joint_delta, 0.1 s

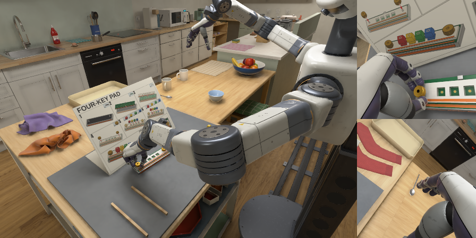R joints 108 29 -76 87 -107 93 -125, 615 -108 402, 0 0 -100, 100 0 0, 96, tips 15 -12 123, 21 106 124, 4 106 125, -13 107 122, -28 104 102. L joints 91 69 -113 96 54 -44 61, 586 428 46, 0 0 -100, -97 -24 0, 17, tips 16 -32 124, 24 -64 125, 6 -64 125, -10 -41 56, -22 -42 51. Torso joints 626. Base. Camera 99 828 633, 49 -70 -53, -83 -56 -3

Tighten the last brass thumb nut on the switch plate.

R500500500499500500499500 L487445517507436312789499t500500499i500501500m500500500r500500500l500500500 B500500500
